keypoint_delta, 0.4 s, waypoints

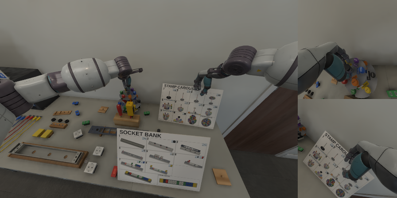R 317 371 492, 0 100 -1, -8 1 100, 35, tips 21 30 153, 34 86 155, 9 86 155. L -162 446 617, 1 100 1, 40 0 -92, 34, tips 22 -31 153, 34 -85 154, 9 -85 154. Base. Head 0 42. Camera 1459, 0 67 74, 100 0 0

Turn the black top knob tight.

R500500500501500496500501505t500500500i500500500m500500500 L496500499502500496498500504t500500500i500500500m500500500 B500500500
